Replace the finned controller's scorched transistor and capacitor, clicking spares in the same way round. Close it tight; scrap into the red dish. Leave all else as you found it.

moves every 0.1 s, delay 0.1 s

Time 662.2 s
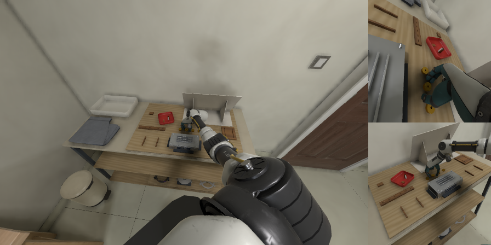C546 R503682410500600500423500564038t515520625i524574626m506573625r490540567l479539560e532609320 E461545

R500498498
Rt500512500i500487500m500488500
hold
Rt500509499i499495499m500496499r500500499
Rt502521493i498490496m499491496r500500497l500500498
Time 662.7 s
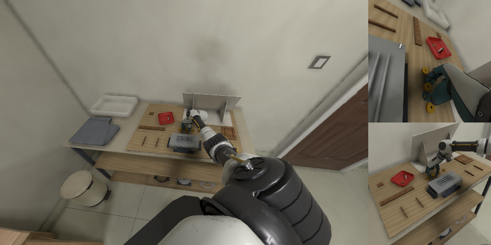C546 R503682410500600500423500564021t515528625i524564626m507565626r490540567l479539560e532609320 E461545

Rt503532487i497486494m499486493l501500497
Rt503528489i498485495r500500497
Rt502521492i498488496m500488495r500500497l501501497
Rr500500497
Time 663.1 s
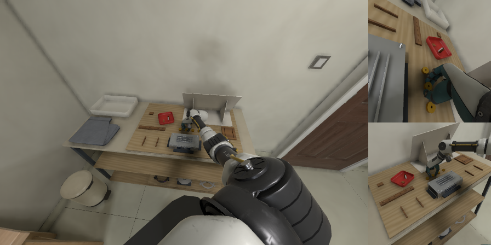C546 R503683410500600500423500564016t515533624i523563625m506564625r490540563l479539557e532609320 E461545

Rr500500497l500500498
Rt502522492r500500497l500500498
hold
R500495498r500501497l500501498
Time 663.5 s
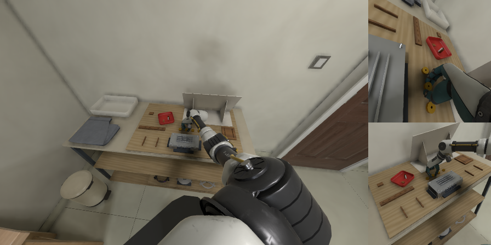C546 R503683410500600500423500564016t515532624i523563625m506564625r490540560l479540554e532609320 E461545

R500484498
R500470498
R499455496500498500500r499501499l500501498
R495449491500493500500
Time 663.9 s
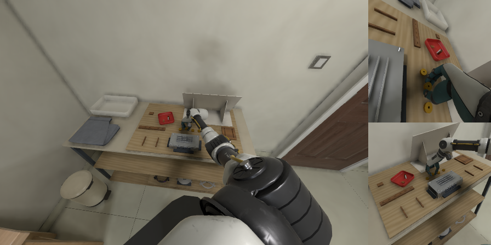C546 R503677409500600500423500564016t515532624i523563625m506564625r490541557l478541552e535611318 E461545

R484460477500477500500t502525490i498487496m499487495r500501499
R474479462499461500500t502528488i498485495m499485494r500502499
R467492452499450500500t503531486i498484494m499484493
R464497448499447500500
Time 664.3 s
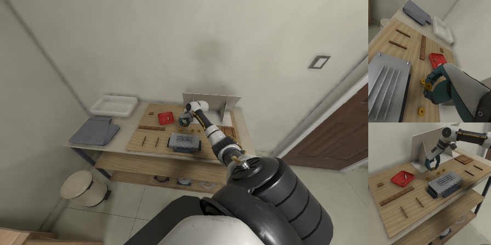C546 R496663400501600500406501533015t514533624i524563625m506564625r490543556l478542551e540611317 E461545

R464498448499446500500t504529487
R465498449499447501500t504528488i497485495m500486493
R468498455499452501500t505526489i497486495m500487494
R473499461499460500500t505525490i497487495
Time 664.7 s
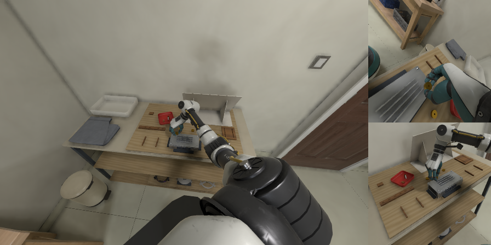C546 R483663380500600501407501462014t513534623i525563625m505563624r490543556l478542551e528613317 E461545

R481501472499471500500t504523491i497487496m500489495
R488503481499481500500t504522492i497488496
R494503490499491500500t504521492m501490496
hold
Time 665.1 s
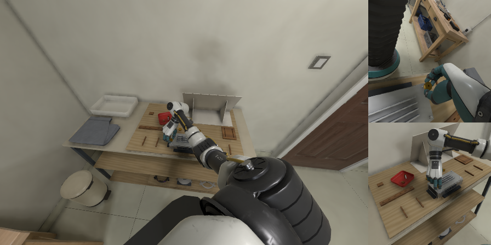C546 R477664371500600500426501433014t514534623i525563625m505563624r490543556l478542551e520613316 E461545

Rt503520493
hold
hold
hold
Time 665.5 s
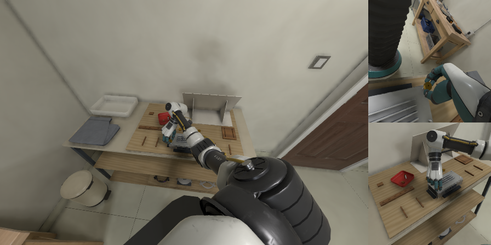C546 R476664370500600500427500431015t514533624i524563625m506563625r490543556l478542551e519613316 E461545

hold
Rt504521492
hold
Rt504522492
Rt504523491i497487495m500489495
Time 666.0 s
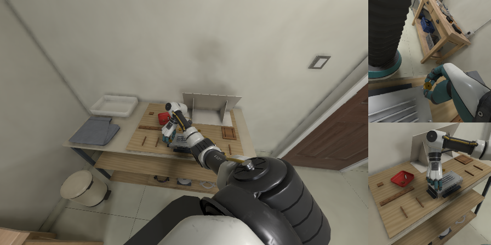C546 R476664370500600500427500431015t515533624i524563625m506563625r490543556l478542551e519613316 E461545

Rt503524491
hold
Rt504525490i497486495
hold
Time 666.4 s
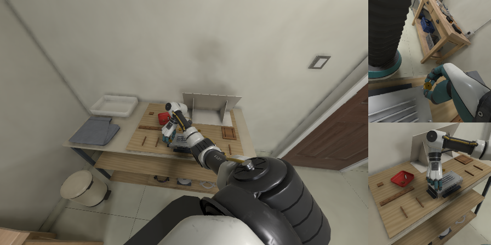C546 R476664370500600500427500431015t514533624i524563625m506563624r490543556l478542551e519613316 E461545

R501500499
R501504499
R501506499
R500506499
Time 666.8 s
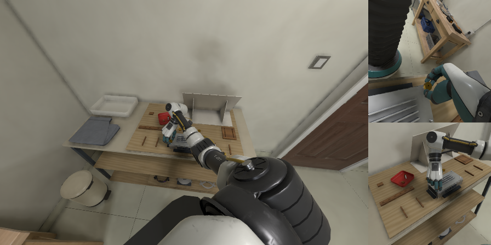C546 R476666370500600500427500431015t514533624i524563625m506563624r490543556l478542551e519612316 E461545

R500504499
R500501499501500501500
hold
hold
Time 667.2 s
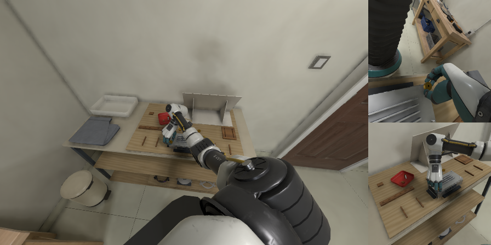C546 R476668370500600500427500431015t514533624i524563625m506563624r490543556l478542551e518612316 E461545

hold
R500500498
R500501498t504524490
R500502498
hold
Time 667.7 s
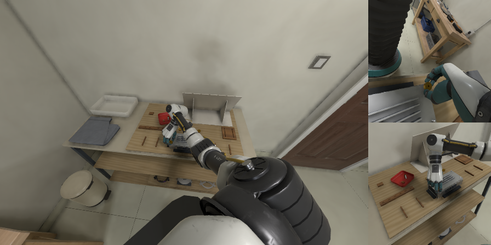C546 R476668370500600500427500431015t514533624i524563625m506563624r490543556l478542551e519613316 E461545

R500499499500502500500
R500498498500507500500
R500498498500526500500
R501499498500545500500
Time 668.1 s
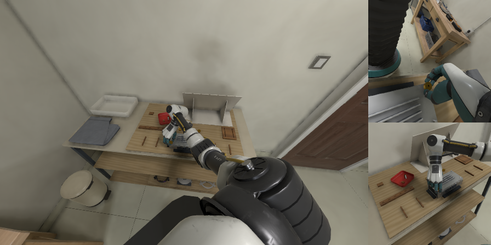C546 R476669370500600500425500434015t514533624i524563625m506563624r490543556l478542551e520613315 E461545

R501499497500557500500
R501498497500560500500
R500498497500559501500
R499498497501559501500
